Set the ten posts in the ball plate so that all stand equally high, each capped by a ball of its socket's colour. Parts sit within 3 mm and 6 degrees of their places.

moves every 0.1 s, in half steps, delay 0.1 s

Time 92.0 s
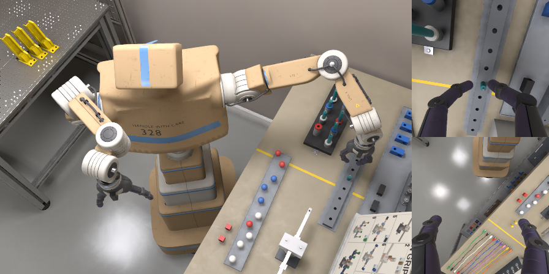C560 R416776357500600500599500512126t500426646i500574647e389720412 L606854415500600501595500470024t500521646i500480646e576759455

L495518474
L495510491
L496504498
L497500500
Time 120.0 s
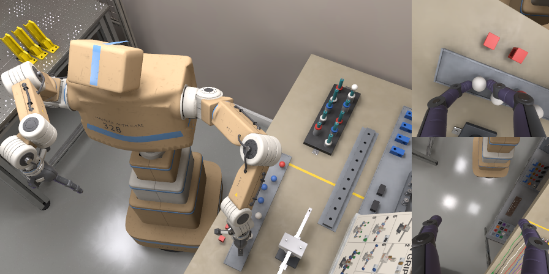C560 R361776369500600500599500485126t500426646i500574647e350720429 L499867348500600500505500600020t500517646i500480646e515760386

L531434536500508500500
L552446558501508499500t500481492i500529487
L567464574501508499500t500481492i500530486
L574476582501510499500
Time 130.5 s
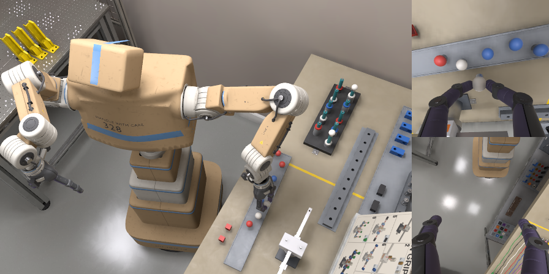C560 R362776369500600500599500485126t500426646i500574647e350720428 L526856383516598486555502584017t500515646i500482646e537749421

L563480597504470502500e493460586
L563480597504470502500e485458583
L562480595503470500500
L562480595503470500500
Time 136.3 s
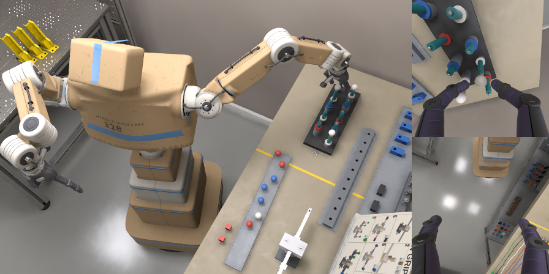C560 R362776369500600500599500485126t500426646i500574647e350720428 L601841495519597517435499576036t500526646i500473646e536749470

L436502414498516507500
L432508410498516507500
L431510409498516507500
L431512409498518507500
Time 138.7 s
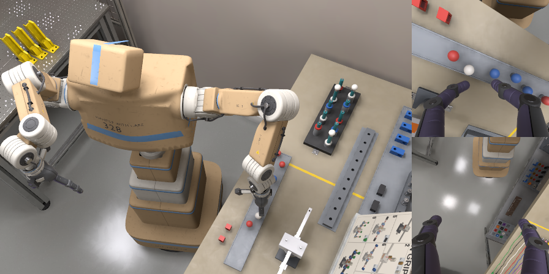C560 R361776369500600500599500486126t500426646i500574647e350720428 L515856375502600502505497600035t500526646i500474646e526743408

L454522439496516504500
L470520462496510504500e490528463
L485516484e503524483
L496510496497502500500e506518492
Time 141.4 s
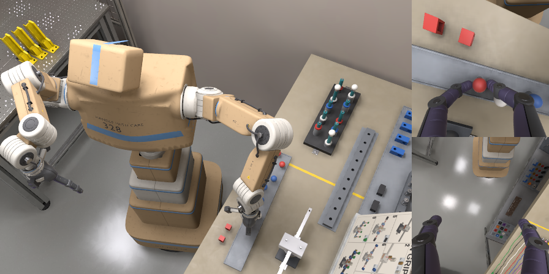C560 R361776369500600500599500485126t500426646i500574647e350720428 L507869366500600500513500599021t500518646i500480647e524754396

L501466507t500485494i500522491
L511446520t500478490i500530485
L526434536
L545444559500502500500t500479490i500530485e537468578
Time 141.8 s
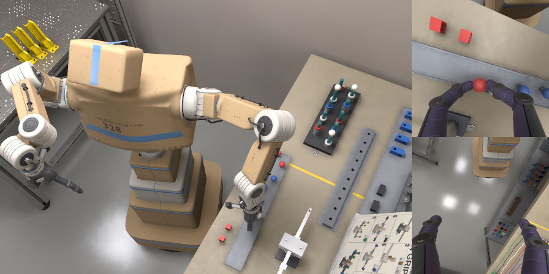C560 R361776369500600500599500486126t500426646i500574647e350720428 L509861368500600500513500599017t500516646i500482646e525750400

L560460578e542478589
L567472586501502499500e538484593
L567478588501502499500e528484591
L565482590501502499500e513478587
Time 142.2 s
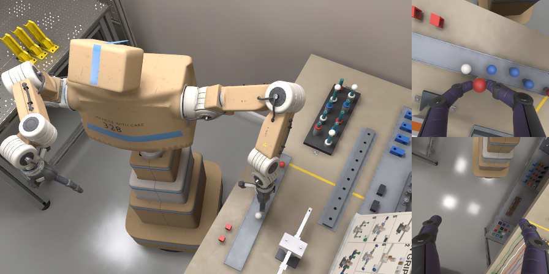C560 R362776369500600500599500485126t500426646i500574647e350720428 L522854384499600499515501599017t500516645i500482646e534745420

L567482588501502499500e499470581
L567482588501502499500
L567480588501502499500
L567480588501502499500
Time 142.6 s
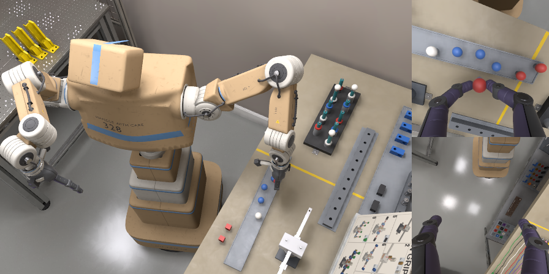C560 R361776369500600500599500485126t500426646i500574647e350720428 L538850405499600499517501599017t500516645i500482646e534738443

L568480590501502499500
L565482587501502499500
L567480588501502499500
L565480587501502499500
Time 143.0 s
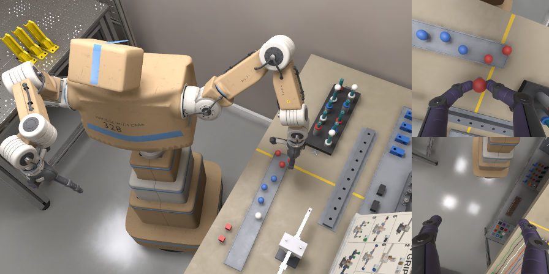C560 R361776369500600500599500485126t500426646i500574647e350720428 L550847421499600499518501598017t500516645i500482646e531735453

L565480590501502499500
L565482590501502499500
L565482587501502499500
L565482587501502499500
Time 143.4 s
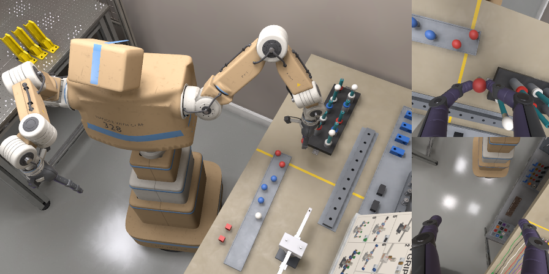C560 R361776369500600500599500485126t500426646i500574647e350720428 L564844439500600500519500598017t500516645i500482646e528734461

L564482586
L554488575501502499500
L545494562
L528502539
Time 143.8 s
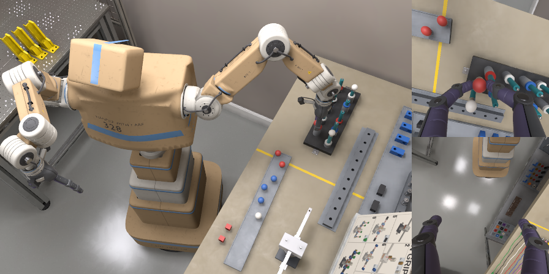C560 R362776369500600500599500485126t500426646i500574647e350721428 L577841456499600500521500598017t500516645i500482646e529736464

L515504522
L504504510
L498502504
hold
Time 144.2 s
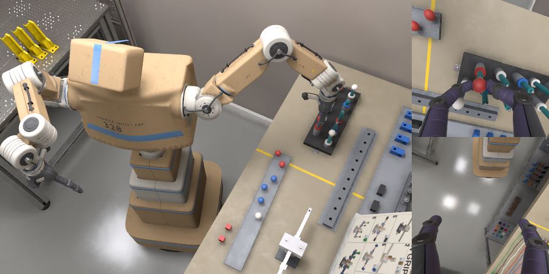C560 R361776369500600500599500485126t500426646i500574647e350721428 L581843460500600500521500598017t500516645i500482646e531739465

L499498501
hold
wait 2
L497498503501502499500
L498500504503502497500
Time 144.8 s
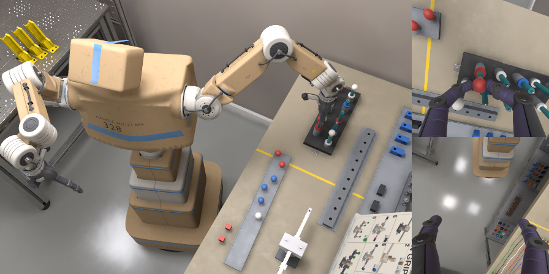C560 R362776369500600500599500485126t500426646i500574647e350721428 L581843460500600501522499598017t500516645i500482646e531739465

L500504503503500497500
L499506501
L499506501
L499504501
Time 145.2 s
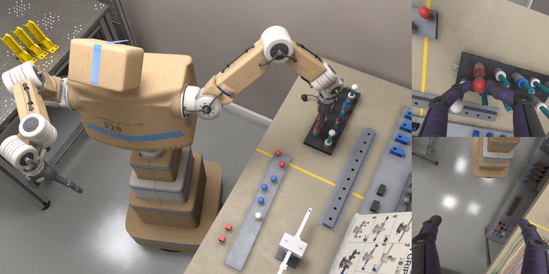C560 R362776369500600500599500485126t500426646i500574647e350721428 L581845460501600502521498598017t500516645i500482646e532739465

L499504501
L497504503
hold
hold
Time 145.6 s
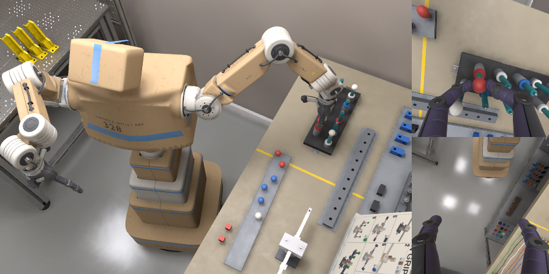C560 R361776369500600500599500485126t500426646i500574647e350721428 L581846460501600502522498598017t500516645i500482646e532740465

hold
L500500503t500481492i500527488
Lt500491497i500513496
Lt500501500i500499500
L497490503t500502500i500498500
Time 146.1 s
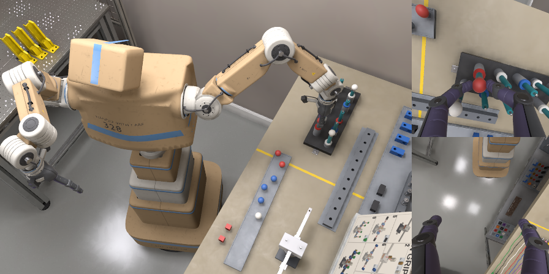C560 R361776369500600500599500485126t500426646i500574647e350721428 L581847460501600502522498598018t500516646i500482646e533741465

L497478503t500504500i500496500
L494464500t500508500i500494500
L485456484500504500500t500508500i500494500
L471454467500510500500t500505500i500497500e475462482
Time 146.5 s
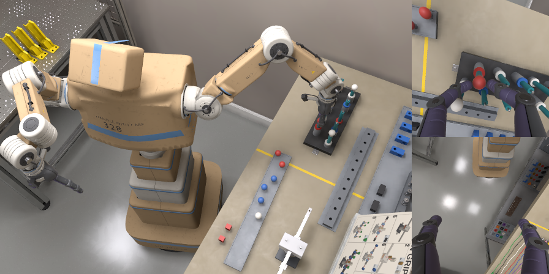C560 R362776369500600500599500485126t500426646i500574647e350721428 L581843460502600502522497598026t500521646i500478646e531738464

L455474443499512501500e478466479
L440500425499512501500e486480480
L435516416499512501500e494490479
L432522416499512501500e502494476
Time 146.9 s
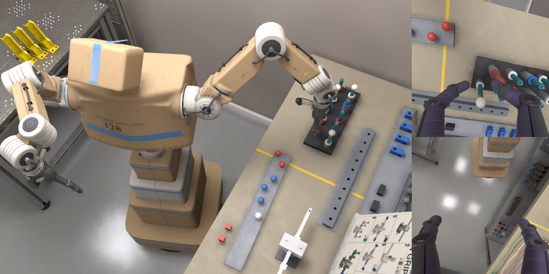C560 R361776369500600500599500485126t500426646i500574647e350720428 L572838448502600502529498596035t500526646i500474646e526732461

L432522416499512501500
L432522413499512501500
L432522413497512503500
L432522416497512503500
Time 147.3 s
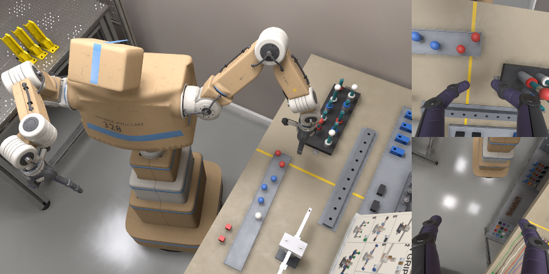C560 R361776369500600500599500486126t500426646i500574647e350720428 L556844427501600502539498592035t500526646i500474646e528731452

L432522416499512501500
L432522413499512501500
L433522414499510501500
L431522414499512501500e518530428
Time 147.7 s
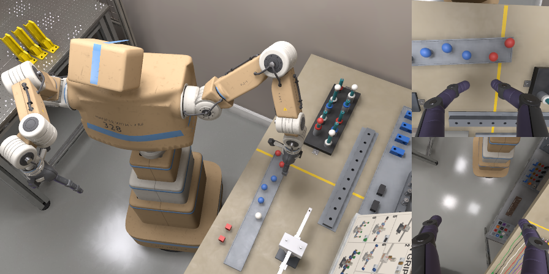C560 R361776369500600500599500485126t500426646i500574647e350720428 L544848411501600502546498589035t500526646i500474646e531734444

L433520417497512500500e512532425
L433522414497512500500e510536420
L433522414496512501500e503536418
L435522416497512503500
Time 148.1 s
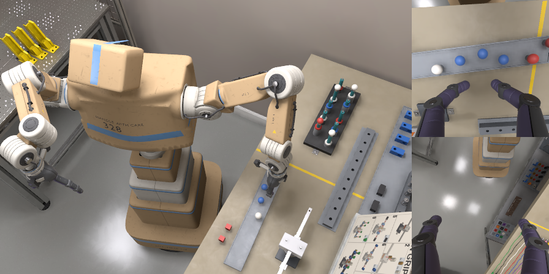C560 R361776369500600500599500485126t500426646i500574647e350720428 L530854392501600501553498585035t500526646i500474646e534741428

L443522427499512501500
L452522443499510501500
L469518464496506501500
L482512481
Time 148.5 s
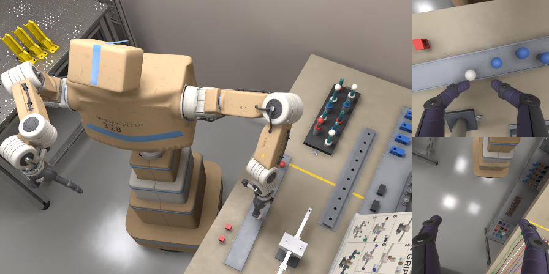C560 R361776369500600500599500486126t500426646i500574647e350720428 L519860376500600501560499580035t500526646i500474646e531747410

L492506494499502501500
hold
L500498503
hold
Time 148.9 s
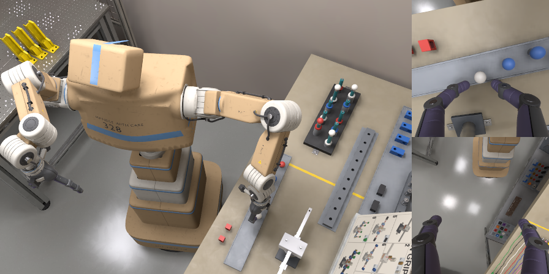C560 R362776369500600500599500485126t500426646i500574647e350720428 L516862373500600500561500579035t500526646i500474646e530749407

hold
hold
L497512503
L497526503
L499528501
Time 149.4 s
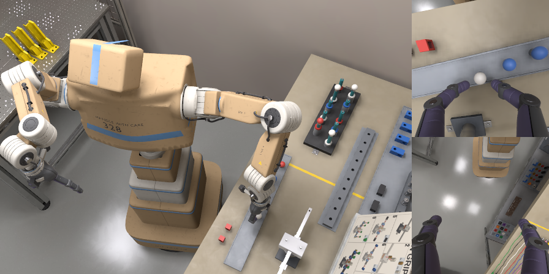C560 R361776369500600500599500485126t500426646i500574647e350720428 L516864374500600500561500579035t500526646i500474646e531750407

L499522501t500495500i500504500
L498514504
L498504504t500495500i500504500
L497500503t500495500i500504500
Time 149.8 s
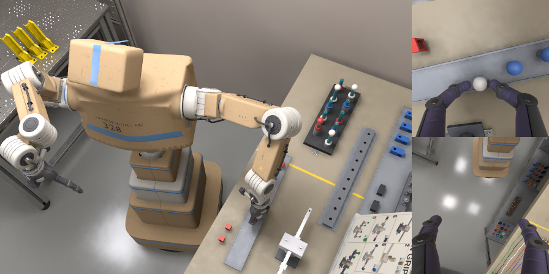C560 R362776369500600500599500486126t500426646i500574647e350720428 L516869374500600500561500579028t500522646i500477646e531754404

Lt500495500i500504500
Lt500495500i500504500
L499494501499500499500t500497499i500504499
L501482504t500489496i500516494
